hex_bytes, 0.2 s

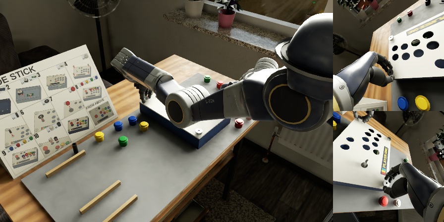R 236 632 823, 1 100 0, -49 0 87, 17, tips 15 31 124, 23 63 125, 6 61 125, -10 42 57, -22 40 52. L -71 634 886, -1 100 0, -36 0 -93, 17, tips 16 -30 125, 24 -63 125, 6 -60 125, -10 -41 57, -21 -41 52. Base. Camera 715, 1 62 78, 100 -2 0

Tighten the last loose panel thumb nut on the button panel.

80B7F6809809801641CE17F278C81B80183480E7FE8428108008008008008008007F27F77EB80D7E863DCE080285B8078097C080D7FD7DA80D8048108127FC80F80F800800800
